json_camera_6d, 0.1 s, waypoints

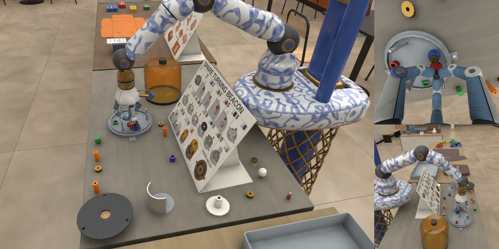R -222 -17 1110, -3 80 60, -54 49 -69, 9, tips 0 -13 132, 11 6 132, -11 7 132. Base. Camera 722, 4 -80 -60
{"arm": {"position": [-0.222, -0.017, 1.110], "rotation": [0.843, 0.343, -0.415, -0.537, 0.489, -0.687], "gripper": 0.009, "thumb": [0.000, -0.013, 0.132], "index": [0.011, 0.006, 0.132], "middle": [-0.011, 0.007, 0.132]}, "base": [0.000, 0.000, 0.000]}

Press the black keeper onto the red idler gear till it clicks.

{"arm": {"position": [-0.222, -0.011, 1.115], "rotation": [0.839, 0.347, -0.420, -0.544, 0.489, -0.682], "gripper": 0.000, "thumb": [0.000, -0.011, 0.131], "index": [0.007, 0.004, 0.130], "middle": [-0.007, 0.004, 0.130]}, "base": [0.000, 0.000, 0.000]}
